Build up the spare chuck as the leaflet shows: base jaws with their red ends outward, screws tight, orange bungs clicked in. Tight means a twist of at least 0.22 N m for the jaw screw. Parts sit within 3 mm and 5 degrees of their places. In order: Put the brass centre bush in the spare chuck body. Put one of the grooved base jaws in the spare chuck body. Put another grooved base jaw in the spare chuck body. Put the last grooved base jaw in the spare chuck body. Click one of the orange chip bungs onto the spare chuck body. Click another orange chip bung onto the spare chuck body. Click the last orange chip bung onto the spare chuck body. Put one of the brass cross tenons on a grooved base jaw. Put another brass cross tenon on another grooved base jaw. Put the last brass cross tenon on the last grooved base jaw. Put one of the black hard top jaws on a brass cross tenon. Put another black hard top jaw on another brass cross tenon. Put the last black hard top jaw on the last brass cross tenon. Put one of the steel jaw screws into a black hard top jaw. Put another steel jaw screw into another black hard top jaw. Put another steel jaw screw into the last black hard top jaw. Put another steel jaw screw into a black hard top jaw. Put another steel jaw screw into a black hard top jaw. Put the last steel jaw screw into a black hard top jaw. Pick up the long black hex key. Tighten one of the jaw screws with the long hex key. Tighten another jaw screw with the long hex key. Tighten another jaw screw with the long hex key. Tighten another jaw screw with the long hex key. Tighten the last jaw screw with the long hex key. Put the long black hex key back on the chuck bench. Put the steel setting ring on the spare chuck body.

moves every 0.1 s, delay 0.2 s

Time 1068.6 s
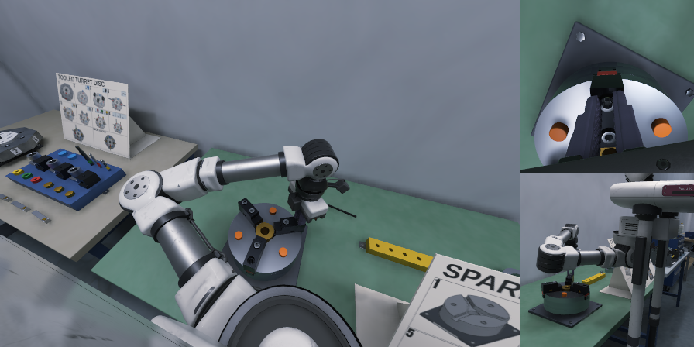C545 R531618313499600500534500406013e443577302

hold
hold
R500498500
hold
hold
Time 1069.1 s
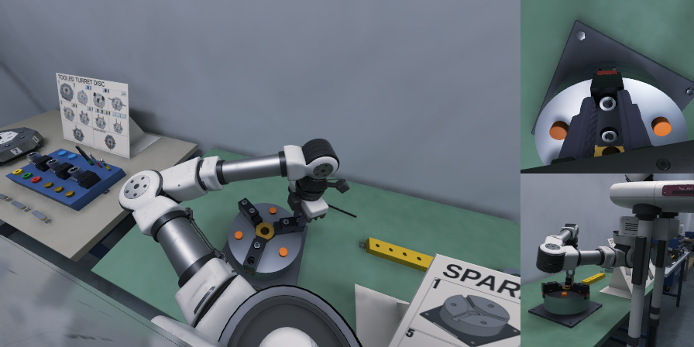C545 R531618313499600500534500406028e443576302

R500500500
hold
hold
R501495500
R503489499
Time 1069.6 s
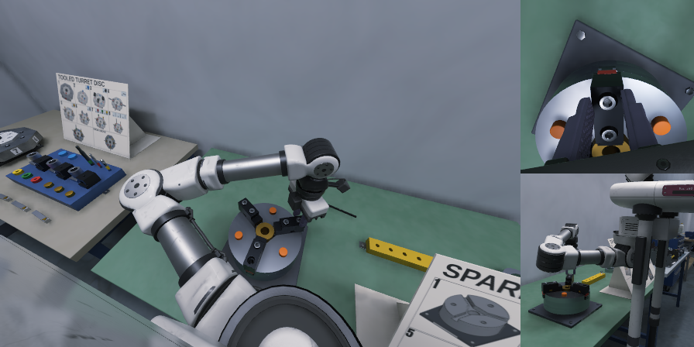C545 R531618313499600500534500406028e443576302

R514486497500499500500
R527487494500498500524
R544494491500497500500
R556502488500496499500
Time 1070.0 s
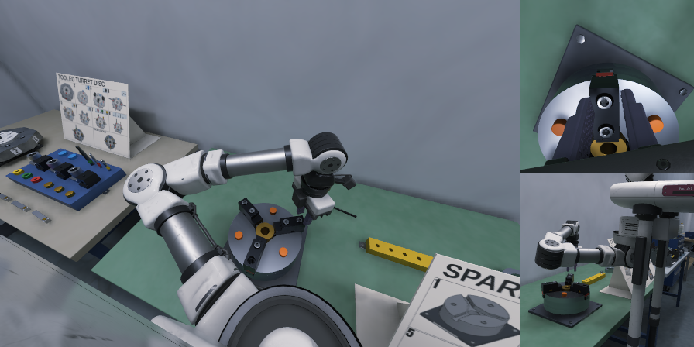C545 R535613313499600500535500406028e445574304

R563508487500495499500e561484535
R564509486500495499500
R564510486500496499500
R564510486500496499500
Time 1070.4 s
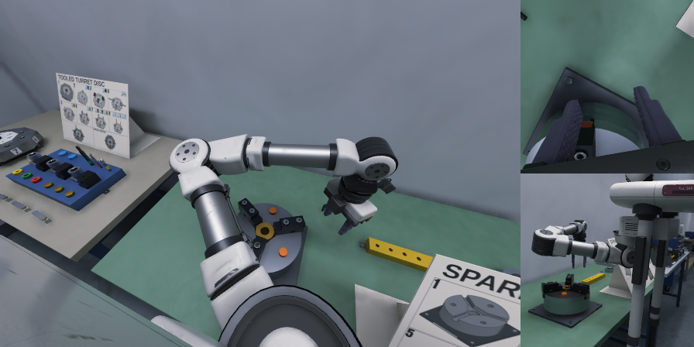C545 R558614308499600500541500409052e465567318

R564511487500496499500
R564512487500495499500
R564512487500495499500
R564512487500496499500
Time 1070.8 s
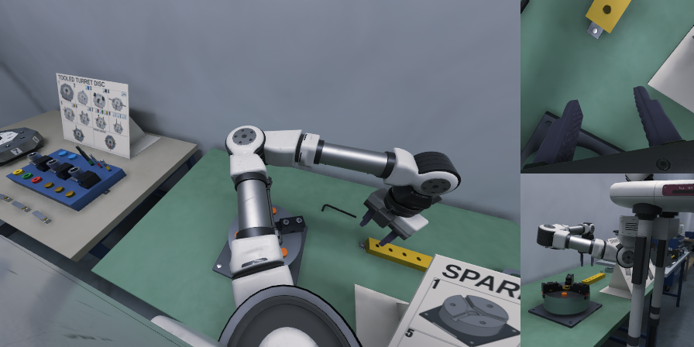C545 R584619302499600500546500411052e494564327

R564512487501496499500
R564513487501495499500
R564513487500495499500
R564513487500496499500
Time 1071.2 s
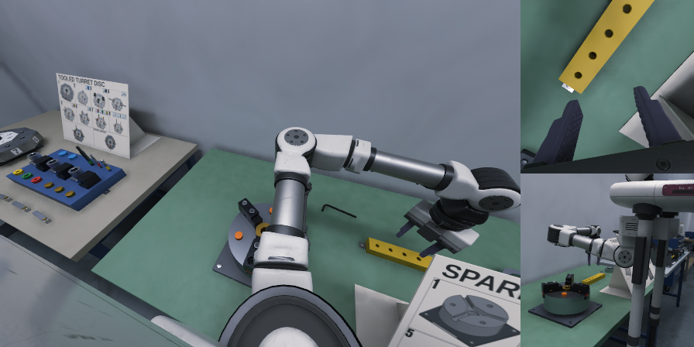C545 R610624297499600500551500414052e521565328

R563512488500496499500
R559511488500496499500
R546509491501497499500
R532506494501498499500
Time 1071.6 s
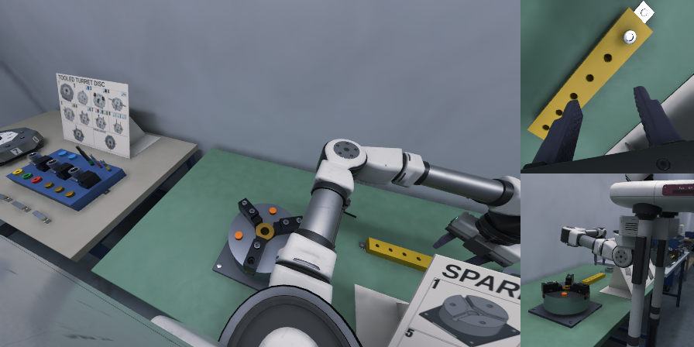C545 R636629291499600499557500418052e547568321

R516503498
R505501500500499499500
hold
R500500501
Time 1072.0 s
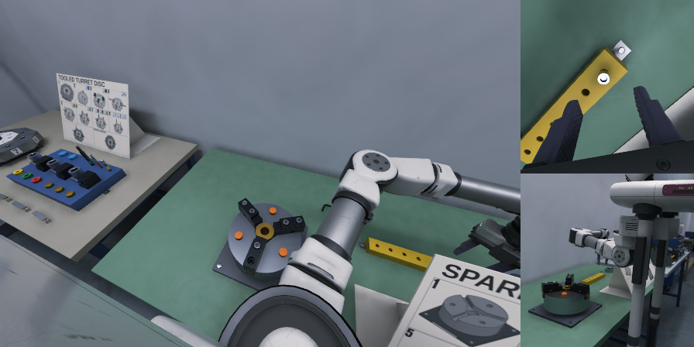C545 R647631289499600500559501419052e560570313

R500502501500500500480
R501507502
R501513502
R501521503
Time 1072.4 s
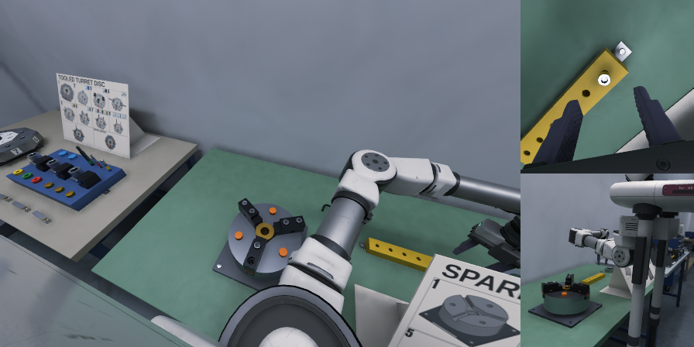C545 R647631289500600500559500419052e560571314

R500525503
R500524503
R500519502
R501512500
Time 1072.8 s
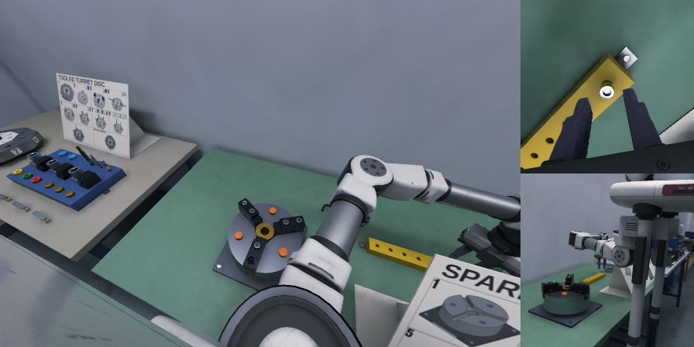C545 R648640290500600500559500419032e560574314

R500508499
R500504500
hold
hold
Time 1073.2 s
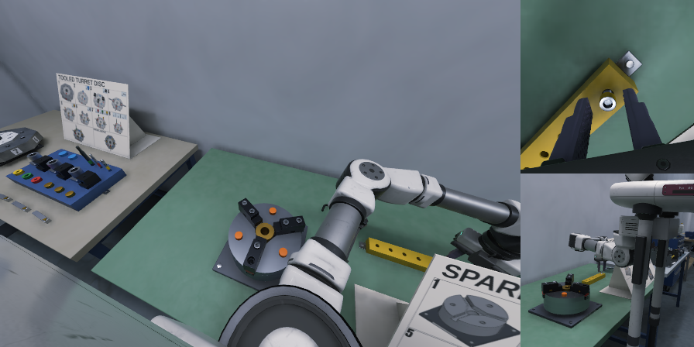C545 R648645291500600500559500419032e560577314

hold
R500500500500500500468
hold
hold
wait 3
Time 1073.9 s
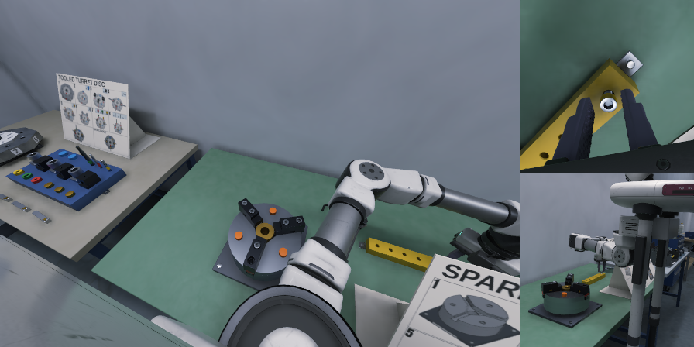C545 R648645291500600500559500419021e560578314

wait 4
R500497500
R500492500
R500484500
R500477500
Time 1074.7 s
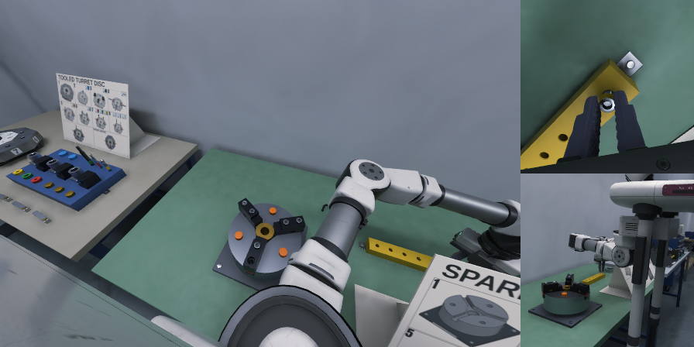C545 R648645291500600500559500419015e560577314

R500471500
R498468501500499500500
R491470504500492500500
R483471509500482500500
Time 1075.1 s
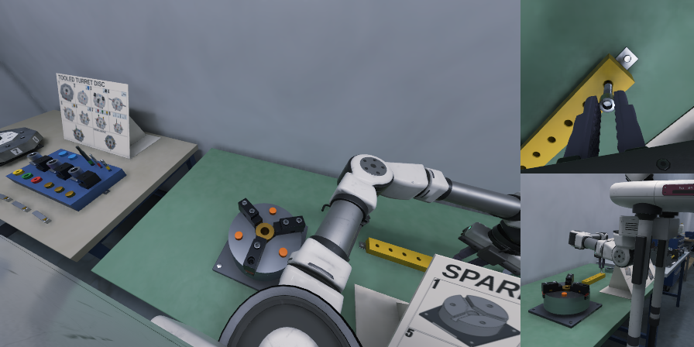C545 R648636291500600500559500419015e560573314

R470475516500467500500
R459477522499454500500
R453480525499447500500
R453481524499444501500
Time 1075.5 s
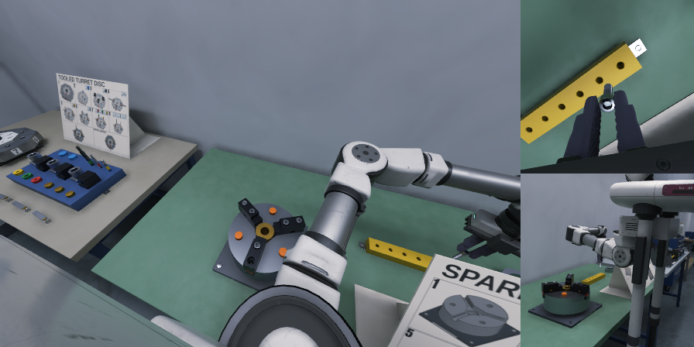C545 R641624294500600500578500437015e552566317

R456481523500444501500
R458481522500444501500
R459482521499444500500
R460483519499443500500e457483502
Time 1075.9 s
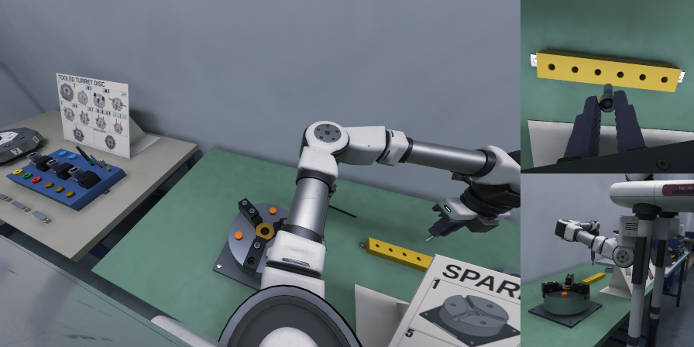C545 R622616304500600500600500509015e533558324

R462484518500443500500e460493503
R463485517500444501500e462494501
R464486515500444501500e464499501
R464486513500444501500e464496498
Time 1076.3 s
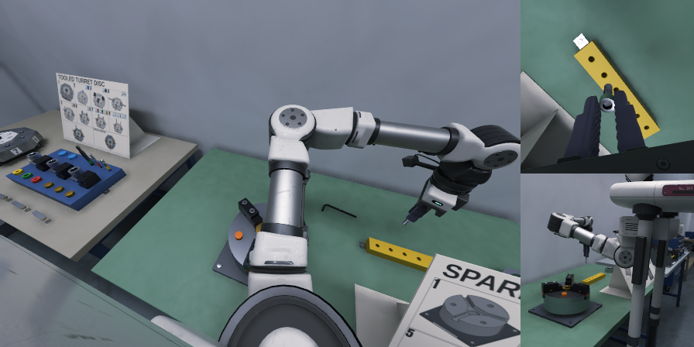C545 R606608312501600500562500578015e515551325

R464488512500444500500e463499498
R464489511500444500500e463498496
R463491509499443500500e463496493
R462492508499443500500e463500493
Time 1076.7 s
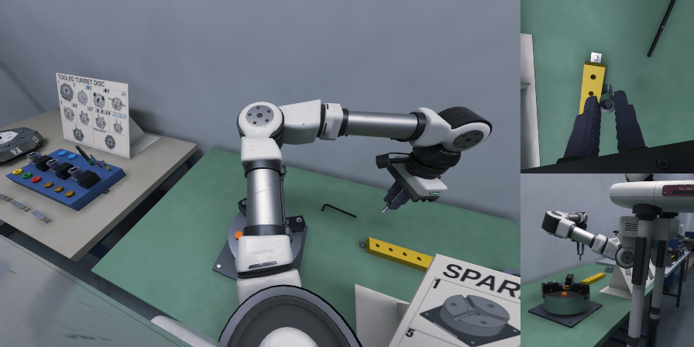C545 R591603318500600500487500599015e500550324

R461493506500444500500e461496489
R460496505500444501500e461498488
R458497503500444501500e460499485
R456499502500444500500e457496480
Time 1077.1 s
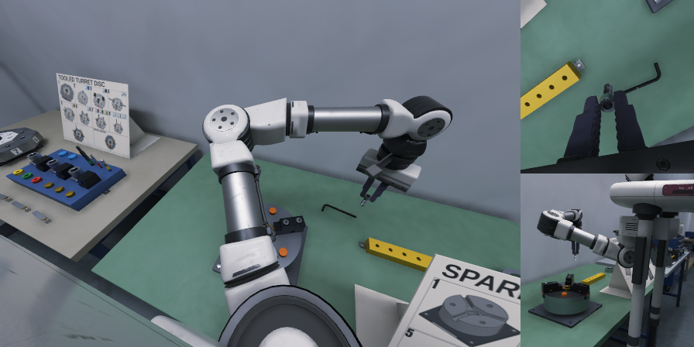C545 R575599321501600500419501559015e484549321

R453501500500444500500e455503479
R451502498499444500500e454503475
R448505496499444500500e453497466
R445506495500444501500e452493458
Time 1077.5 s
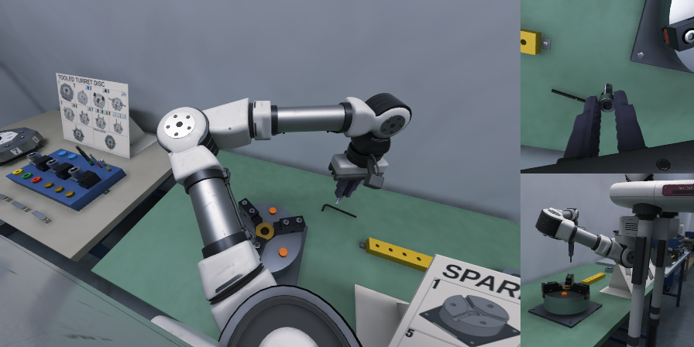C545 R557599322501600501401501483015e466549313

R443508493500445501500e452507459
R444509492499448500500e454511456
R454509494499458500500
R467507495500471501500
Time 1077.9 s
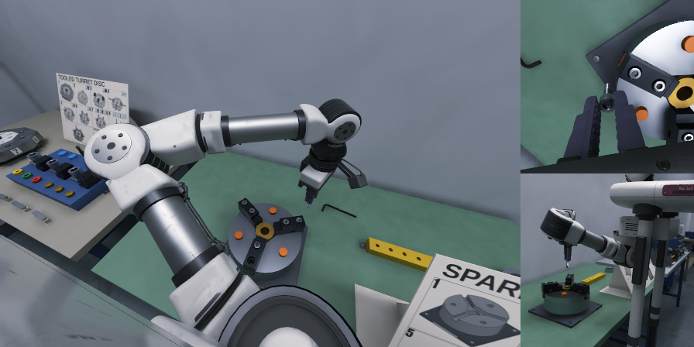C545 R534601320500600501443501418015e446549297

R484504497500486501500
R495501499
hold
R500500501500500500500
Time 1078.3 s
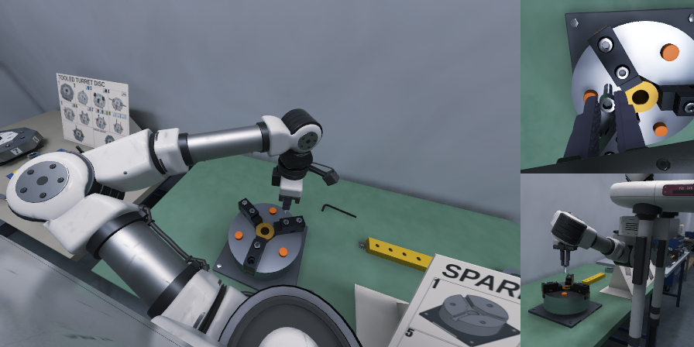C545 R520604317500600500485500401015e435550283

B499500500
B491502500
B478507499
B463512498
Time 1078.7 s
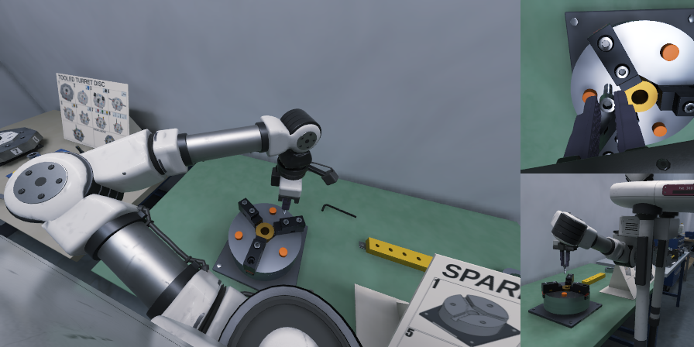C545 R520604317500600500485500401015e435550283

B452516498
B445518498
B443519497
B447517497
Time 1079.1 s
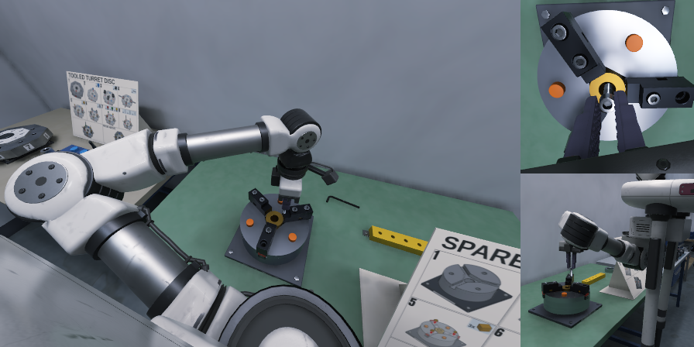C545 R520604317500600500485500401015e437550286

B457514498
B470510499
B486505499
hold
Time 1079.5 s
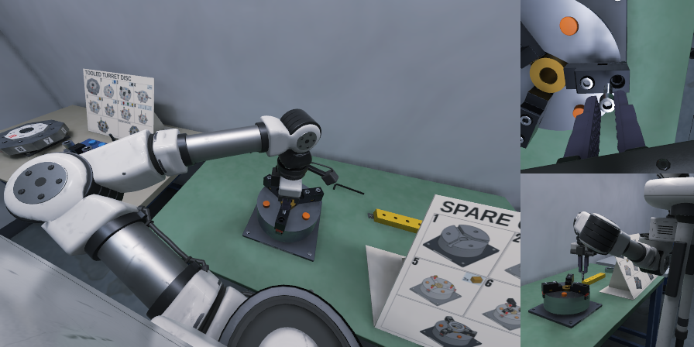C545 R520604317500600501485501401015e437550285

hold
hold
hold
hold
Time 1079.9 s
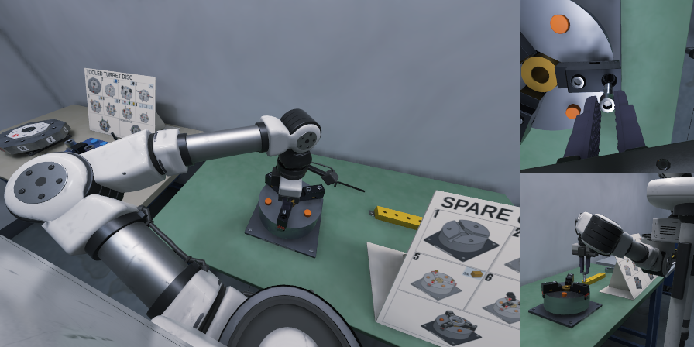C545 R520604317500600500485500401015e435550283

hold
hold
R500503499
R500506499
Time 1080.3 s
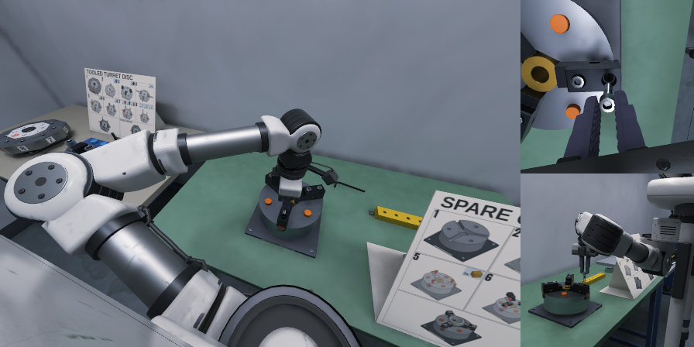C545 R520604317500600500485500401015e435550283

R501508499
R501508499
hold
hold
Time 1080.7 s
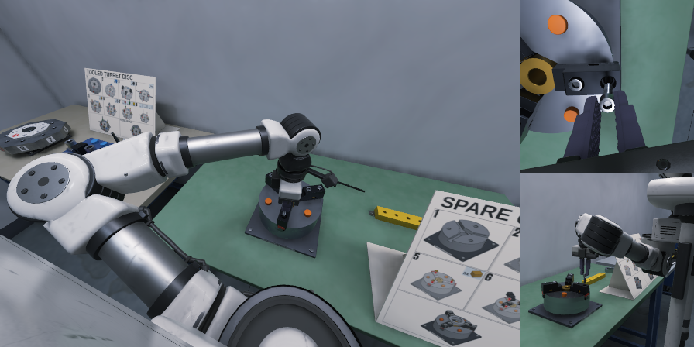C545 R520607317500600500485500401015e435551283

R500500500
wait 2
R500501500
R500503500
R500506500
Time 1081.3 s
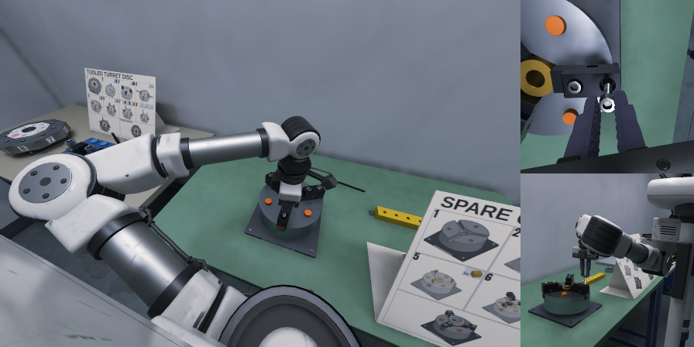C545 R520607317500600500485500401015e435551284

R500508500
R500509500
R500509500
R500506500501500501500
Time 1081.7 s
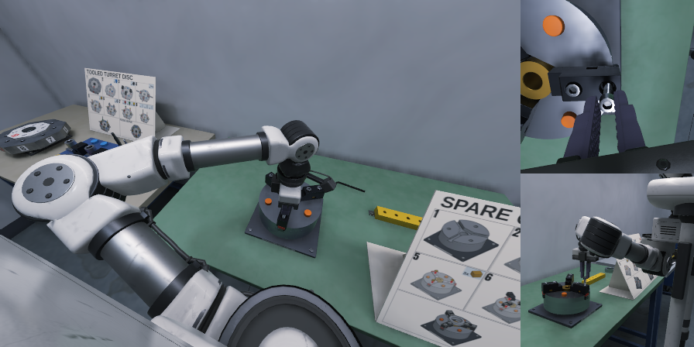C545 R520610317500600500485500401015e435552284

hold
hold
hold
R499504500
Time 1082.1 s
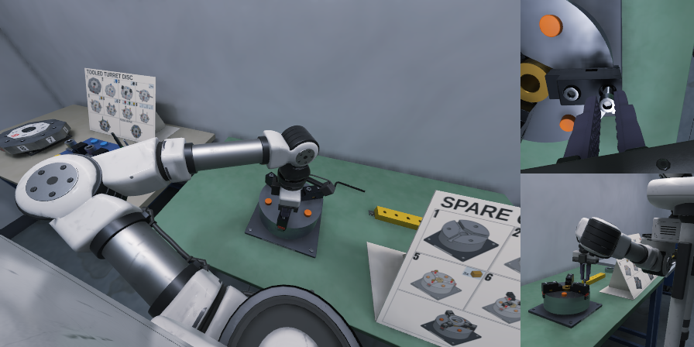C545 R520612317499600501485501401015e435552284

R500509500
R500513500
R500514500
R500512500
R500507500
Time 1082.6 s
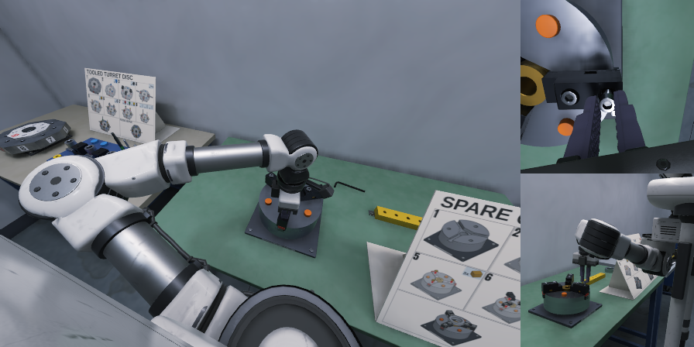C545 R520615317499600501485501401015e435553285

R500503500
hold
hold
R500502500500516500500
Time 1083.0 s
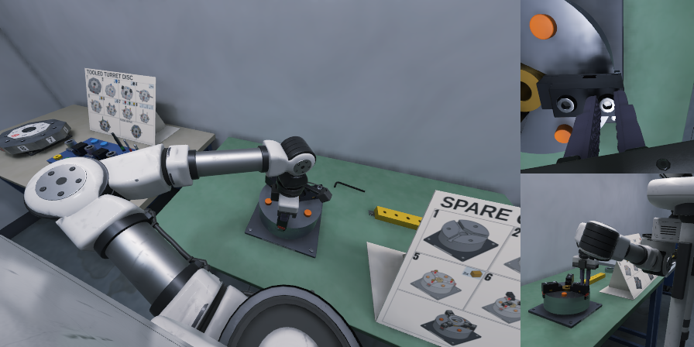C545 R520618317499600501485501401015e435554285

R500502500500534500500e497517504
R499502500500548500500
R499502500500555501500
R499502500500559501500
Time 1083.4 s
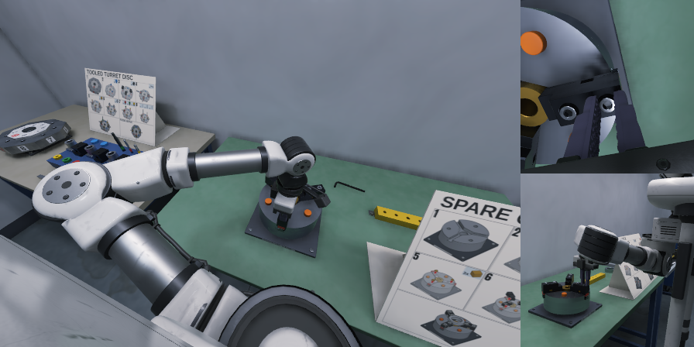C545 R520618317500600501456501410015e434557286

R499502500500560501500
R499502500500560500500e499525505
R499502500500560500500
R499502500500560500500
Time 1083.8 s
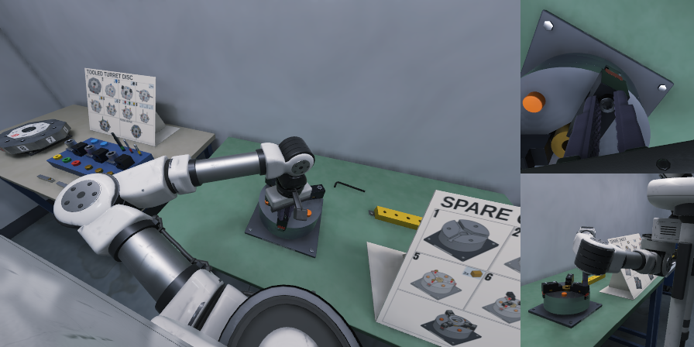C545 R520618317500600501404501471015e433565288

R499502500500560501500
R499502500500560501500e500501500
R500502501500560500500
R500502501500560500500e500506501
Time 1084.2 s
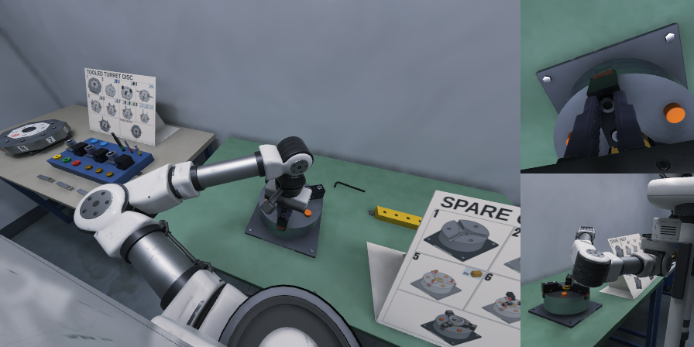C545 R520618317501600501415500552015e433573290

R500502501500560500500e500497499
R500502501500560500500
R500502500500560500500e501498500
R500502500500560500500e500496499
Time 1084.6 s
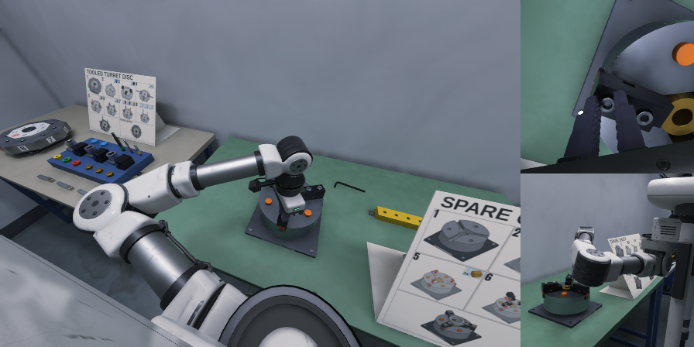C545 R520618317501600500482500598015e433573290

R500502500500560500500
R500502500500561500500e502500501
R500502500499560501500e501498502
R500502500500560501500
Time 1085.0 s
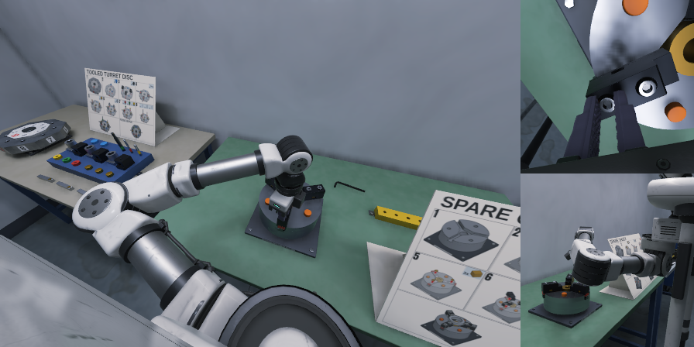C545 R519618317501600500562500578015e433572290

R500502500499560501500e501498502
R500502500499560500500e501496500
R500502500499560500500
R500502499500560501500e502497501
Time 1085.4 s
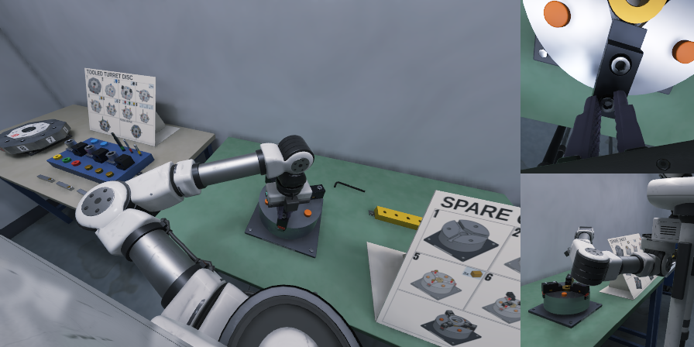C545 R520619317500600499600500505015e434573290

R500502499500559501500e501494500
R500502499500553501500
R499502499500544501500
R499502500500526501500
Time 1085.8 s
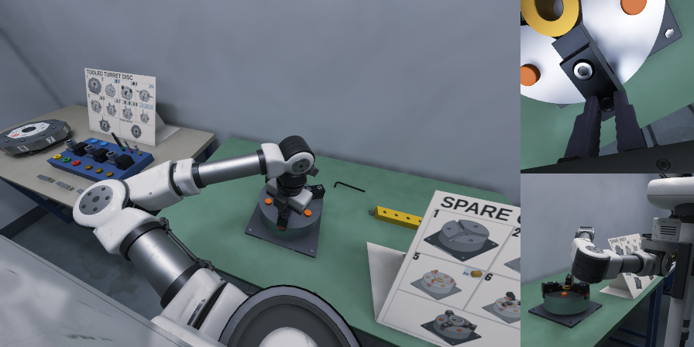C545 R520618317500600500571500430015e434571290

hold
R499502500500502501500
hold
R499501500
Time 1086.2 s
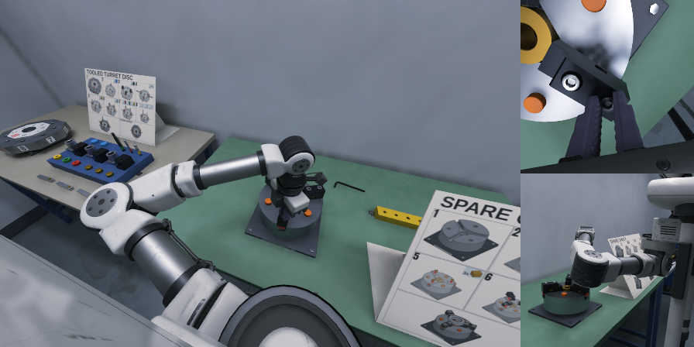C545 R520618317500600500546501411013e434574291

R499500500
R499498500
hold
hold
R499498500500500501517
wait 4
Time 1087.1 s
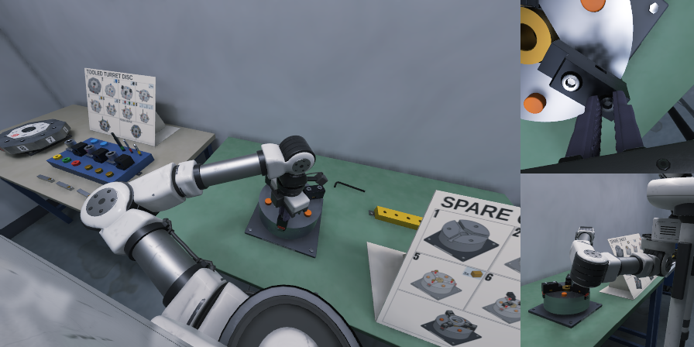C545 R520618317499600500546500411013e434574291

hold
hold
hold
R501494500
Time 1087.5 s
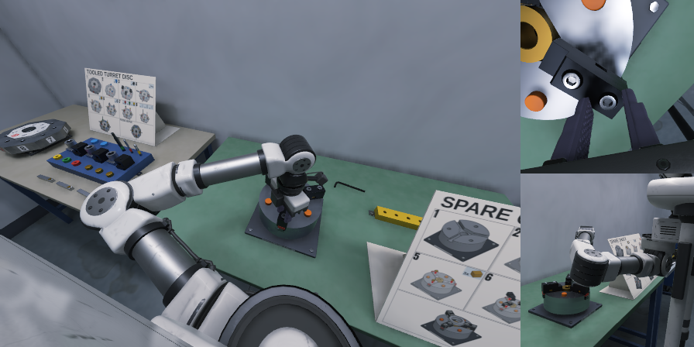C545 R520618317499600500546501411030e434573291

R503488501500496499500
R508483507500485499500
R514482512501473499516
R521486518502459499500
R524491522502449498500
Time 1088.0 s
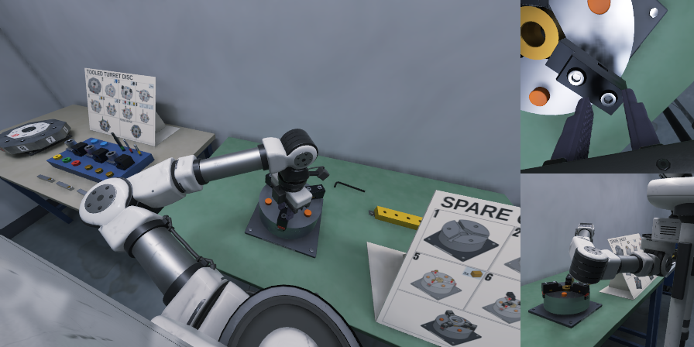C545 R521614318499600500554500416030e436571293

R525495524502444498500
R525496524503443499500
R524497522503443500500
R523497522503443500500
